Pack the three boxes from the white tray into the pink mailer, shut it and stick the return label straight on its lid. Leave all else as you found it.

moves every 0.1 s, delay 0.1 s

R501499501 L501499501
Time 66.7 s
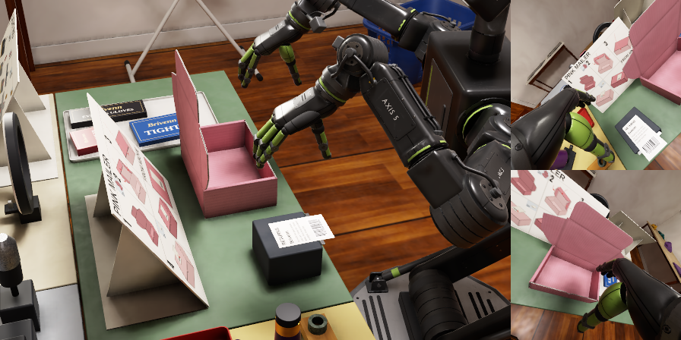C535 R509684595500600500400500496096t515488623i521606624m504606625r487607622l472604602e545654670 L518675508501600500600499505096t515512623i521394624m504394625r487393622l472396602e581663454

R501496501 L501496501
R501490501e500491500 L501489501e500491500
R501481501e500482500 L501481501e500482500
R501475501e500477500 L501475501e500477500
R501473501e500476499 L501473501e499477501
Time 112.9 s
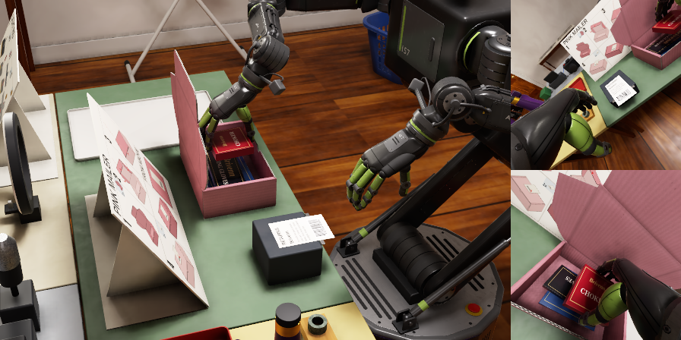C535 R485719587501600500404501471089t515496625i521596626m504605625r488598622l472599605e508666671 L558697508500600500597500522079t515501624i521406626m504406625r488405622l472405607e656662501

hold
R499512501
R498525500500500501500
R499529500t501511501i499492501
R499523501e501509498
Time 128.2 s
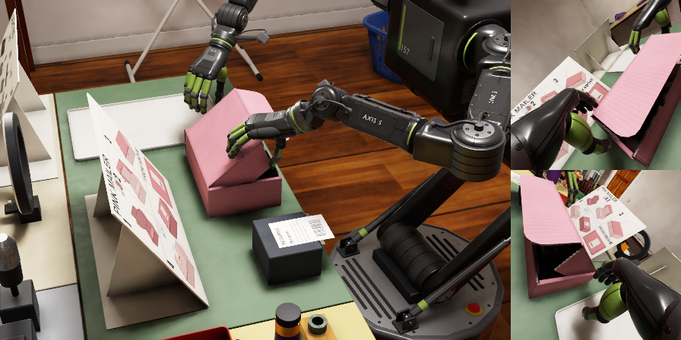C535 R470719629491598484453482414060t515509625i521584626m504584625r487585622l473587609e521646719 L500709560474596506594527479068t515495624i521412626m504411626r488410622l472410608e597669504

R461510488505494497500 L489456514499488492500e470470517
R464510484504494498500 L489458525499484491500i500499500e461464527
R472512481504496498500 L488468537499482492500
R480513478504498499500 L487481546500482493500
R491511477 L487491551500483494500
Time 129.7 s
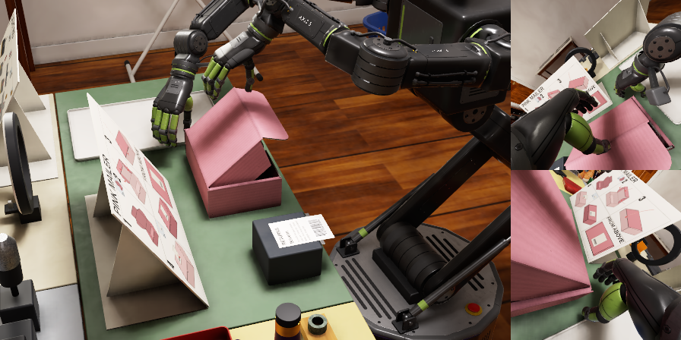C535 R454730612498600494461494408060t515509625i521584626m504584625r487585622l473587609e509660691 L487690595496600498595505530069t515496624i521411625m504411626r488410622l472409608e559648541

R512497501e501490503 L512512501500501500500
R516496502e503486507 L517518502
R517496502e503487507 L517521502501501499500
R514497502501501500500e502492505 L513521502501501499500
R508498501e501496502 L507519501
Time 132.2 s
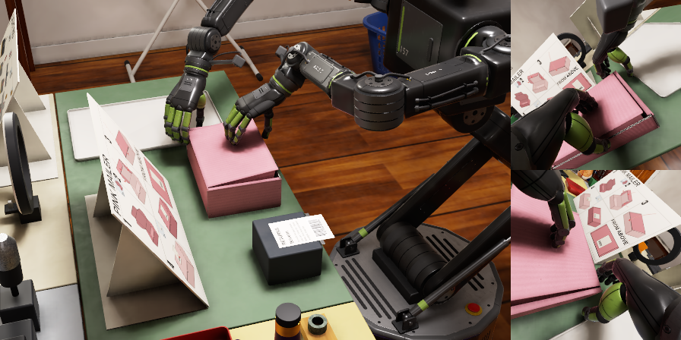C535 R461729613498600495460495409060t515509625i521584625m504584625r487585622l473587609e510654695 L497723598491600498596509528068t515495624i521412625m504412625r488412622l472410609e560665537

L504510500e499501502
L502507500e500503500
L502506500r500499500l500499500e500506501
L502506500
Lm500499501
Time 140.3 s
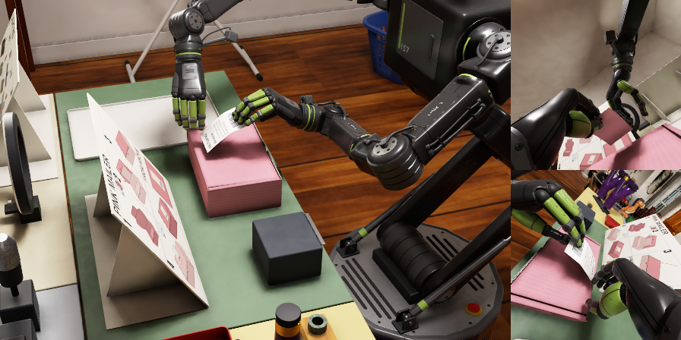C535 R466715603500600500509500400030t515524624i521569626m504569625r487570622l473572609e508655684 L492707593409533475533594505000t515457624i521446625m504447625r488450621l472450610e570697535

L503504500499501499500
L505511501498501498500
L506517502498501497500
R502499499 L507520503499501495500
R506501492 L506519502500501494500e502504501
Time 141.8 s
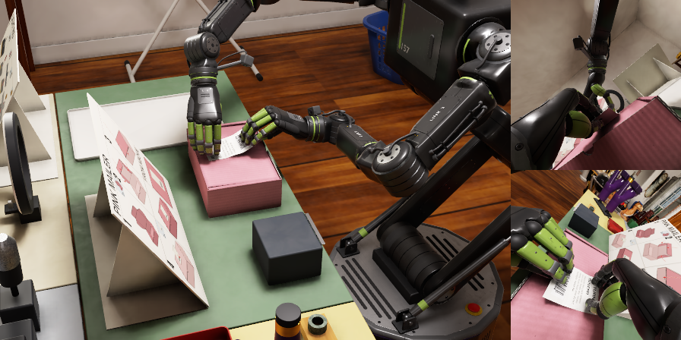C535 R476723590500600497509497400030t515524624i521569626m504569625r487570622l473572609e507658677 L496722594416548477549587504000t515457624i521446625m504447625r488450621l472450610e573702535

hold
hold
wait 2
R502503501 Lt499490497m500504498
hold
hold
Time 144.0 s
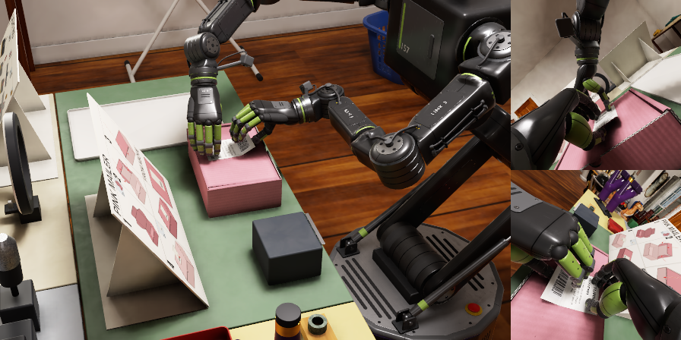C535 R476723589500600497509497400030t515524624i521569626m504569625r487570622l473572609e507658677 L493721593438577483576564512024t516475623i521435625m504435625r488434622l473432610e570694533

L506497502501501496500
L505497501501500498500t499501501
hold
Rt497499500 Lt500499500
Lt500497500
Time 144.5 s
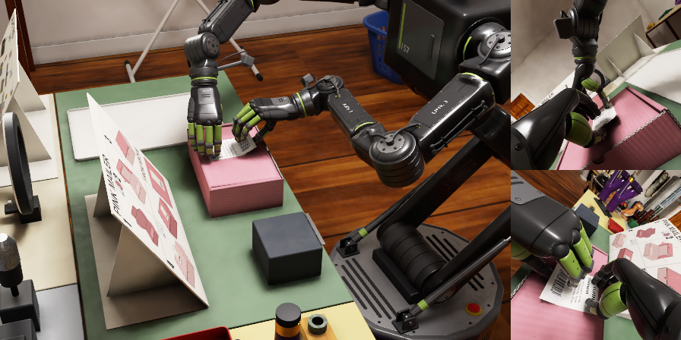C535 R476723589500600497509497400030t516524624i521569626m504569625r487570622l473572609e507658677 L495721594444582485581557513025t515475625i521435625m504435625r488434622l473432610e570694533

hold
hold
Rt497499501
L504499501
R500504501 L510497501501499500500
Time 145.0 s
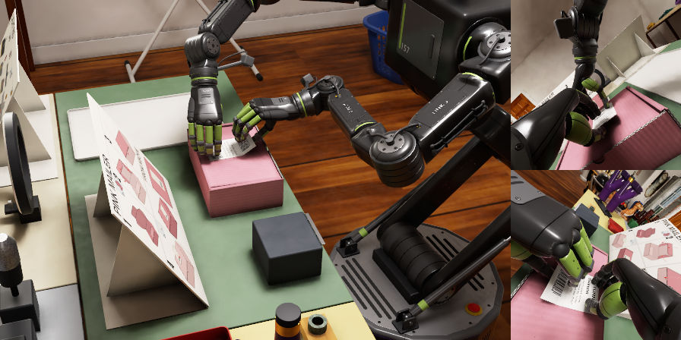C535 R476723589500600497509497400030t516524624i521569626m504569625r487570622l473572609e507658677 L495721594444582485581557513022t515472625i521435625m504435625r488434622l473432610e570694533

R500504501t496499500 L518494499502497501500e502501497
L527491495502496501500e505501493
R500503501 L535490488502497501500e512501486
L540489480502497501500e519501478
L537490478501498501500e520499478
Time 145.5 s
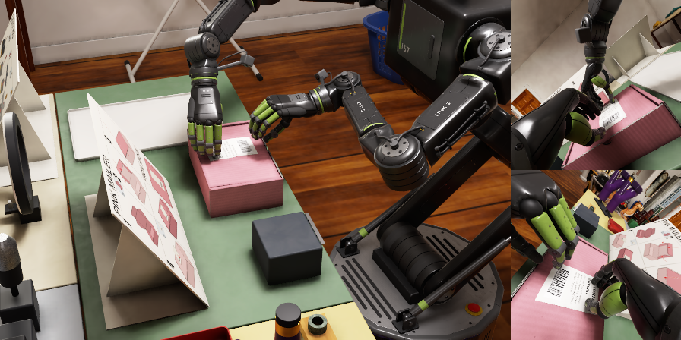C535 R476723589501600497509497400029t516525624i521569626m504569625r487570622l473572609e507658677 L509717591444581485579558519022t515472625i521435625m504435625r488434622l473432610e576694527

Rt495499500 L527493483501499501500e516498483
L516496490500499501500
hold
L501499500
hold
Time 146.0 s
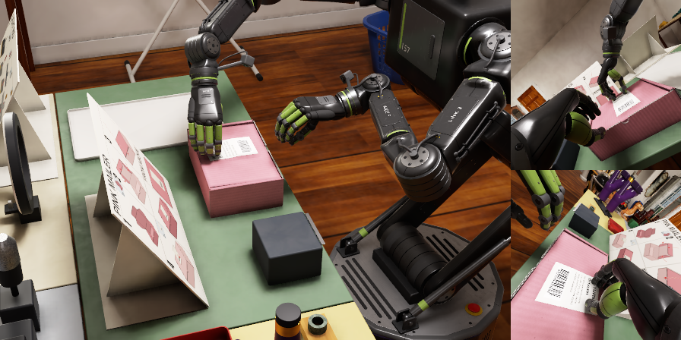C535 R476723589500600497508497400030t515524624i521569626m504569625r487570622l473572609e507658677 L519715585443581485578559521022t515472625i521435625m504435625r488434622l473432610e580694522

hold
hold
hold
Rt498499500 L500499501
hold
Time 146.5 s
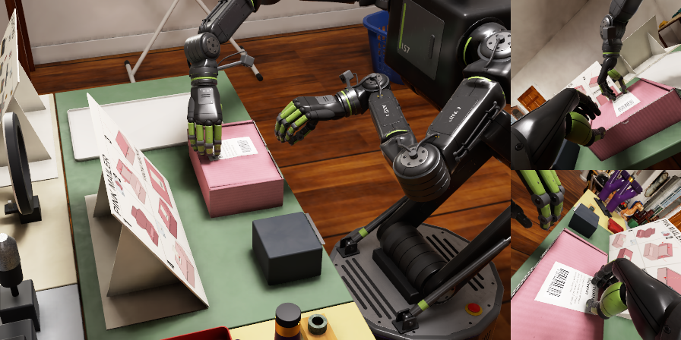C535 R476723589500600497509497400030t513524624i521569626m504569625r487570622l473572609e507658677 L519715585443581485578559521022t515472625i521435625m504435625r488434622l473432610e580694522

Rt499499500
hold
L501499500
R501503501t500499500
R503503502
R506503503t501500500
R511503504
R516503505
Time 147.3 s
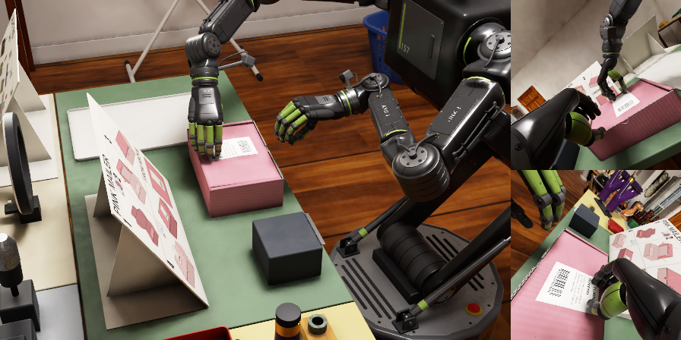C535 R477723590500600497509497400030t511525624i521569626m504569625r487570622l473572609e507658678 L519715585443581485578559521022t515472625i521435625m504435625r488434622l473432610e580694522

R518503506t504499501
R517503506t505499501
R517503506t505498501
R518503506t505497501
R518503506t505497501
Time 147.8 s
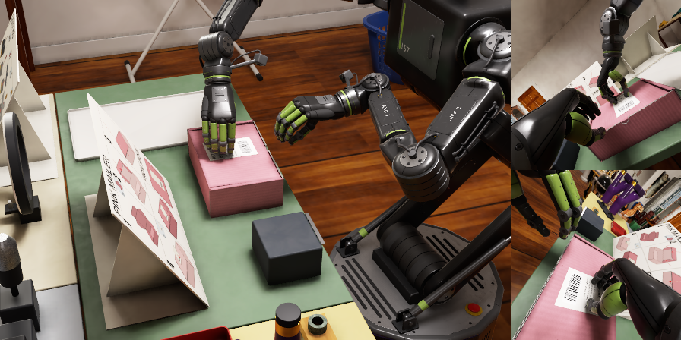C535 R484723592500600497509497400028t513526624i521569626m504569625r487570622l473572609e508656683 L519714585443581485578559521022t515472625i521435625m504435625r488434622l473432610e580694522

R518503506
R517503506
R517504506t503497501
R517503506
R517503506
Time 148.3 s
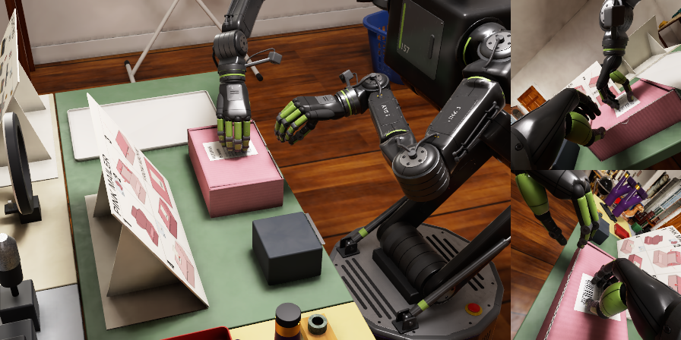C535 R493723594500600496509497400029t515525624i521569626m504569625r487570622l473572609e508653687 L519714585443581485578559521022t515472625i521435625m504435625r488434622l473432610e580694522

R514503505
R510503503
hold
R503503502
hold
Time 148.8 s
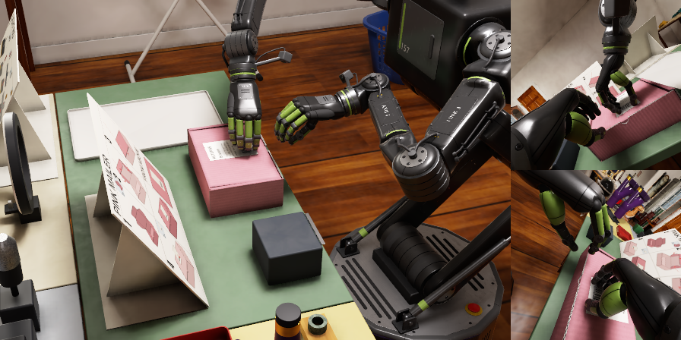C535 R498723596500600496509496400030t516524625i521569626m504569625r487570622l473572609e509651690 L519714585443581485578559521022t515472625i521435625m504435625r488434622l473432610e580694522

Rt502498500
R502501502 L501499499t500505500i500495501m500494500r500495500l500495500
R502492502 L501498494500500501500t500509500i500491501m500491500r500491500l500491500
R500481505501501499500 L502498486500500503500i500492500
R496474516500503500500t499501500 L503497474499501505500
R492475529500505500500t498502500e509487529 L504497463498501507500e536488467
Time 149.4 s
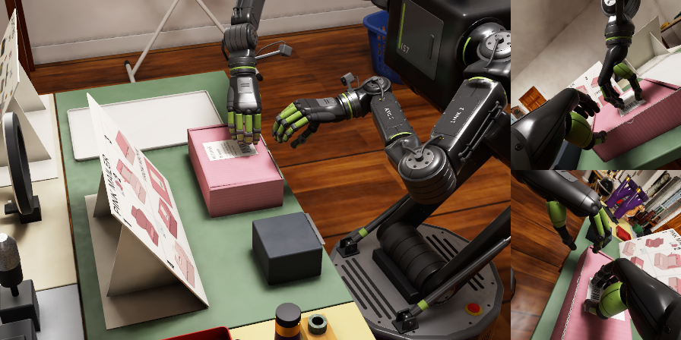C535 R497717599501600497507497400032t517523625i521569626m504569625r487570622l473572609e510648694 L519714579440578484576562520039t515480625i521426626m504426625r488425622l473424610e586693517

R489479541500506500500e513491538 L505496456498501509500e544483466
R486483549499506500500e516500544 L505495454498502509500
R484486552499506500500t499500500e519504545 L504496453498502509500
R484486553499506500500e521503541 L504496453498501509500
R485486551499506500500 L504496454498501509500
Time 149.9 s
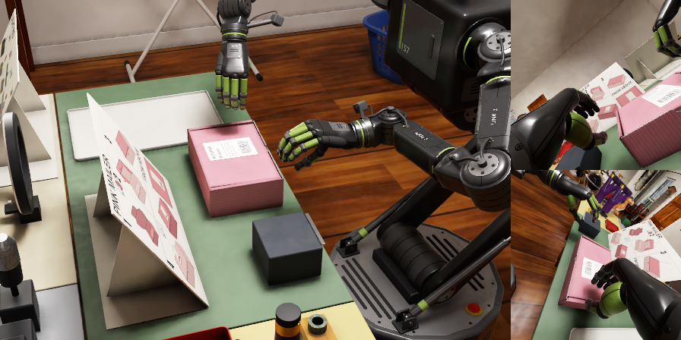C535 R489708624500600495495495400030t515524625i521569626m504569625r487570622l473572609e519647717 L521712554427567483565575515040t515481625i521425625m504426625r488425622l473423610e612683501

R486487548499506500500 L504497459498501508500
R489490537500504500500 L503498469499501506500
R493493524500502500500 L502498481499501504500
R497496511 L501499491
hold
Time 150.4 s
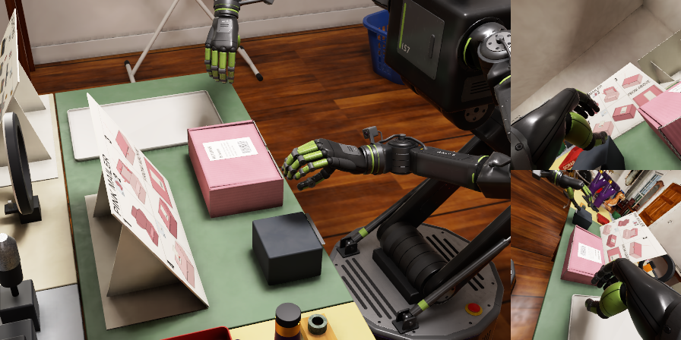C535 R484704641500600494489494401030t515524625i521569626m504569625r487570622l473572609e527650728 L522711540421559483558581512040t515481625i521425625m504426625r488425622l473423610e626679499

hold
hold
hold
R501499500500501500500
hold
hold
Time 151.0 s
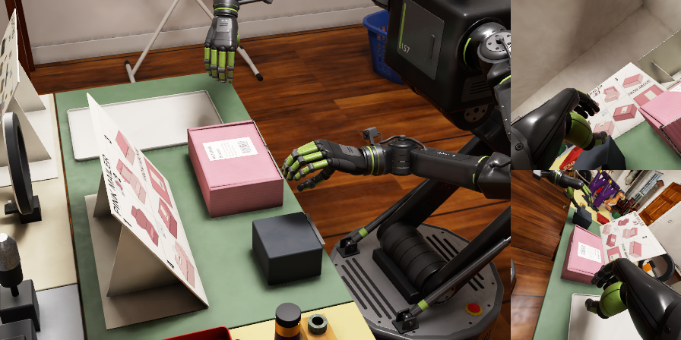C535 R484704641500600494488494401030t515524625i521569626m504569625r487570622l473572609e527650729 L522711539421559483558581512040t515481625i521425625m504426625r488425622l473423610e626679499

hold
hold
hold
hold
hold
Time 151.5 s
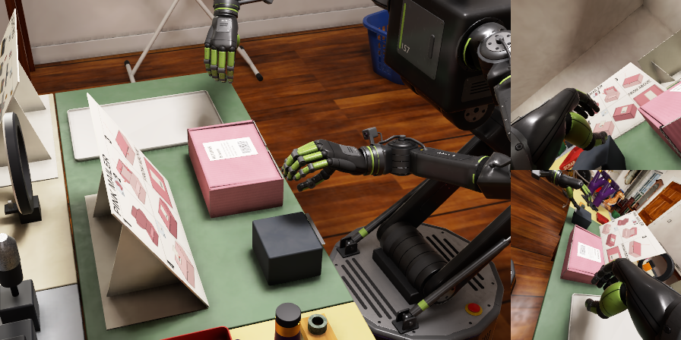C535 R484704641500600494488494401030t515524625i521569626m504569625r487570622l473572609e527650729 L522711540421559483558581512040t515481625i521425625m504426625r488425622l473423610e626679499

hold
hold
hold
hold
hold
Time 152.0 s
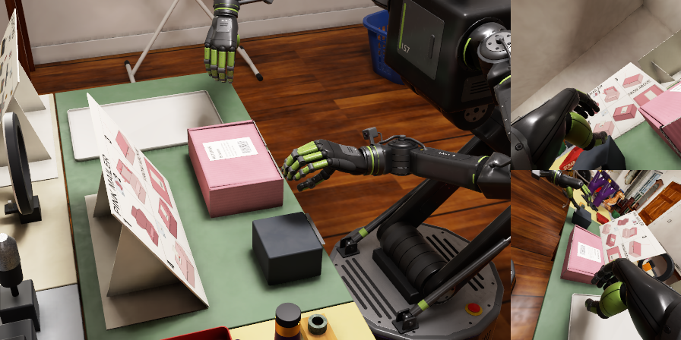C535 R484704641500600494488494401030t515524625i521569626m504569625r487570622l473572609e527650729 L522711540421559483558581512040t515481625i521425625m504426625r488425622l473423610e626679499

done
